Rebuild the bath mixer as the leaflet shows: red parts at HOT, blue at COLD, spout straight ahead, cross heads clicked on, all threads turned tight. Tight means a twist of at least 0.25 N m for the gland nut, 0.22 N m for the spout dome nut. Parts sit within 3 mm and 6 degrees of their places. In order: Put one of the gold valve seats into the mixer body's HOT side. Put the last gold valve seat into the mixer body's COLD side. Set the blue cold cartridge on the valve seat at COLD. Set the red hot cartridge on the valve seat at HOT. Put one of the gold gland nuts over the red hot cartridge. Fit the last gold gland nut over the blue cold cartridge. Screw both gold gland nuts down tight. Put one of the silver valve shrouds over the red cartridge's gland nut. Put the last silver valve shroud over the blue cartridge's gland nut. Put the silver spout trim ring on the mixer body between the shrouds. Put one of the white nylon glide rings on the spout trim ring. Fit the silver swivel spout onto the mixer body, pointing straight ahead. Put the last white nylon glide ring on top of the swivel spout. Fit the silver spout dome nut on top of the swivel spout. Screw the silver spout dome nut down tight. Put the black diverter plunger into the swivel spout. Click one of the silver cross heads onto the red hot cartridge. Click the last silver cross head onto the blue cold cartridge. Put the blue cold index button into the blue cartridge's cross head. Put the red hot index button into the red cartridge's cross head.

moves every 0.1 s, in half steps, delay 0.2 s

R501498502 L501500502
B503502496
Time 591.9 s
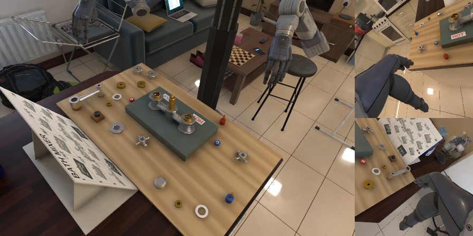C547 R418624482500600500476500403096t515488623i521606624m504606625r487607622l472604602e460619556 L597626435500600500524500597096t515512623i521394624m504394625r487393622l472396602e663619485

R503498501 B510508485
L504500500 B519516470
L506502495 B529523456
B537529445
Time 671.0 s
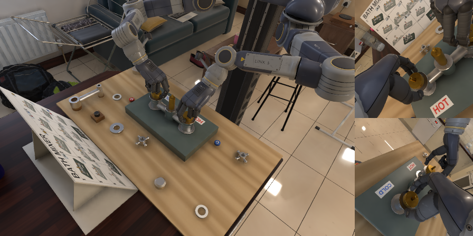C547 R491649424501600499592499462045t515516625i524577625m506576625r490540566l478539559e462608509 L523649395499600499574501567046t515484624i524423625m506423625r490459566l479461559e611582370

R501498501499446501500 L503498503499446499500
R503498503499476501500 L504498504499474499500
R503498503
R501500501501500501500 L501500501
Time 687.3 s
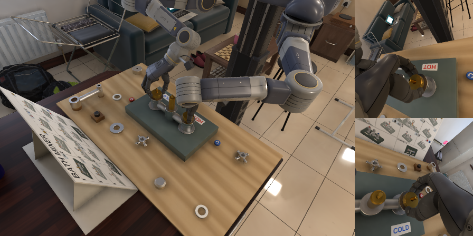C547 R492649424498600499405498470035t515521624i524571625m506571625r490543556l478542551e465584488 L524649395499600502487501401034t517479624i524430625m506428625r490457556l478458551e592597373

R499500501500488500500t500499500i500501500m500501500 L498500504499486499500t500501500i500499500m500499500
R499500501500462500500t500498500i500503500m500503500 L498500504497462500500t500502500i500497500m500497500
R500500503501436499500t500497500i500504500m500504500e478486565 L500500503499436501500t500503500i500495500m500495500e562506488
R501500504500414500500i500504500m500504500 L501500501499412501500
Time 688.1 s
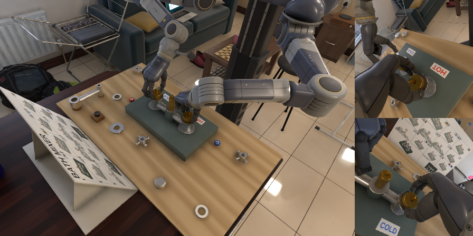C547 R491650424499600500442499419045t515516625i524576625m506576625r490543556l478542551e460580507 L523650395499600501549501413044t517483625i524425625m506423625r490457556l478458551e610596370

R500498500497436500500i500501500r500499503l500499504e506480519 L500498500500436503500r500501503l501501505e530438503
R500498500499444499500r500498506l500499503 L501500499500444500500r500500502l501501504
R499498501499446499500l500500502 L501500499500444500500r500500502l501501504
R500498500497444500500r500500503e491576516 L503500503500444500500r500500502
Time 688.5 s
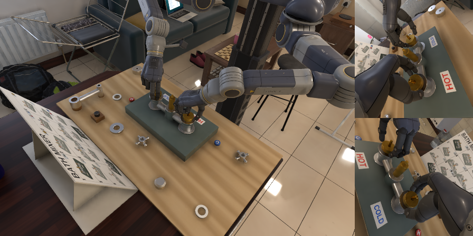C547 R492650424499600499499499400045t515516625i524576625m506576625r490543560l478540554e461573518 L523649395499600500590501457045t516483625i524424626m506423625r490459561l478460555e622587371

R501498501499442501500r500500502l501500502e492608510 L503498506500444500500r500500502e488464505
R503498503500442500500e497610494 L500498506500444500500r500500502l500500501e492512497
R501498501500440500500l500500502e504598478 L500500503500438500500e482530492
R503500500500430500500r500499501l500500502 L501500499500428500500
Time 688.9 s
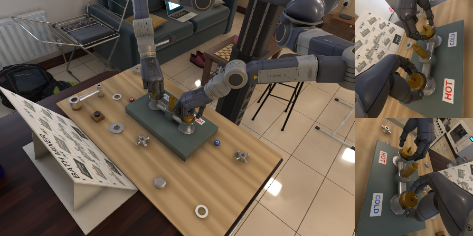C547 R491649424500600499540499408045t515516625i524577625m506576625r490541564l478540557e459587522 L524650395499600499600501497045t515483625i524423626m506423625r490459564l479461559e621575372

R501502501501422501500 L500498497499422501500r500501501
R500500500500412503500 L500498500499412501500e417518497
R501500501499402501500 L500500500499400499500
R501498501500406500500e515484403 L500498500499404499500e391516507
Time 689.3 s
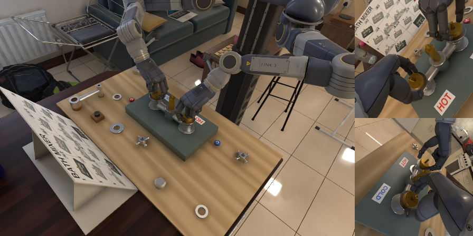C547 R491649424501600499580499440045t515516625i524577625m506576625r490540566l478539559e460602514 L523650395499600499588501547045t515483625i524423626m506423625r490459565l479461560e615581370

R501498501501420501500e517470415 L501498501499420499500
R501498501501448501500 L503500503499448499500
R503498503501478501500
hold
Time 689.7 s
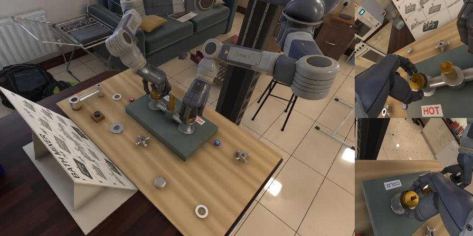C547 R491649424502600500600498504045t515516625i524577625m506576625r490540566l478539559e463599495 L523649395499600499539501592045t515484625i524423626m506423625r490460566l479461560e594584372

hold
Rt500501500i500499500m500499500 Lt500499500i500502500m500501500
R500500500500502500500t500506500i500495500m500495500 Lt500495500i500506500m500505500
R500500500500504500500 L501500501500502500500
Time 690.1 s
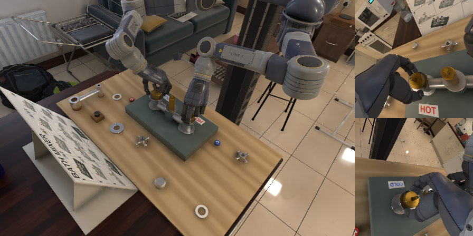C547 R491649424501600500599499513045t515516625i524577625m506576625r490540566l478539559e464599492 L523649395500600498531502595045t515484625i524423626m506423625r490460566l479461560e591585373

Rt500506500i500495500m500498500 Lt499495500i500501500m500505500
R501500501499504501500t500505500i500501500m500500499 L503498503500504500500t499495500m500499500
Rt501503499i499498500m500497499 Lt500498499i500504499m500501499
R501498501500508500500t501507498i499496499m500494499r500500498l500500499 L500500503500508500500t501495499i499508499m500504499r500500499l500500499
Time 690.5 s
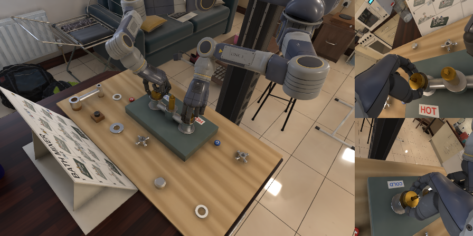C547 R491649424501600500599499512037t515521625i524574626m506574626r490540566l478539559e464599492 L523650395500600498531502595038t516479625i524426626m506427626r490460566l479461560e591585373

R503498503500530500500t501511497i499492498m500492498r500500497l501500497e492502526 L501500501500530500500t501494499i499509499m500506499r500500497l501500497
R503500503500554500500i499493499 L503498503500554500500t501493499i499507499
R501498504500580500500r500500497e483508577 L503498503500580500500t500492499r500500497e587482489
R500498503500596500500r500500497l500500498 L501500504500598500500t500490498i499507499r500500497l501500498
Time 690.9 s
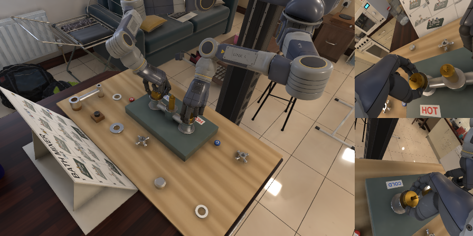C547 R491650424501600500600499501036t515522624i524573625m507573625r490540564l479540558e463599496 L523650395500600498542501591036t516478624i524428626m506427625r490460565l479461558e594584372

R500498503499594499500l500500498e490494584 L503500506500594500500t500489498m500505499l500500498e594482499
R501498501497584500500r500500497l500501498 L504500504501584499500i499507498m500505498r500500497l500500498e569472505
R501498501499576501500e496464552 L504500504503576500500m500506498r500499497l500500498e542462511
R501500501499566499500r500501497l500501498e497450535 L503500503501568501500t501491498i499508498m500507498l500499498
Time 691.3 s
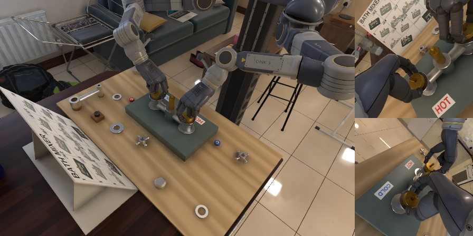C547 R491650424501600500580499440035t514522624i524573625m507573625r490540561l479540555e460600514 L523650395500600498588501547035t515477624i524427626m506427626r490460561l479461555e614580371

R501500501499560499500 L503500503501560501500
R501500501500560500500 L501498501501558501500r500499498l500499498
R501500501500560500500i500495499m499495499r499501499l500501498e503430492 L500498503501558501500e513580494
R501500501500558500500e502454490 L501500504500560500500e505602493
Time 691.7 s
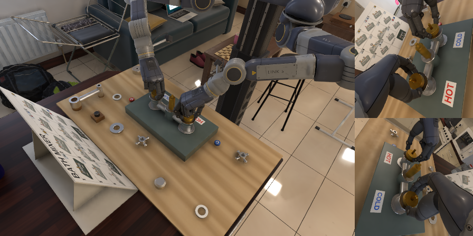C547 R491650424501600499540499408035t515522624i524573625m507572625r491541558l479541553e459589522 L523650395500600498600500497035t515477624i523427625m506427625r490459558l478460553e621575372

R501500501500558500500e504462478 L501498504500560500500t501489498i500506499m500505499r500499499l500499499e490598498
R501500501500562500500r500501499 L501498504500562500500
R501500501500572500500 L503500503500570500500
R500498500499582499500t502510498r500501499e500522438 L503500503500580500500r499499499
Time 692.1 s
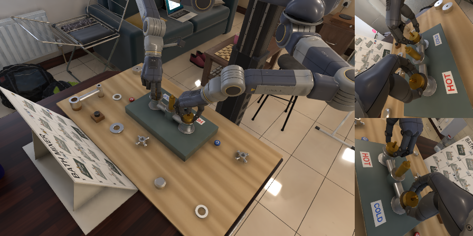C547 R492650424500600499497499400035t514522624i524572625m506572625r490542557l478542551e460578520 L523650395499600499589500455035t515478624i523428625m506428625r490459557l478459551e622593371

R500500500500590500500t503512498 L501500504499590499500
R500500500500598500500e514518396 L500500503499600499500
R501498499500598500500t502512498 L500500503499598499500e398490509
R500498500501584501500r500501500 L501500504499582499500e413478511
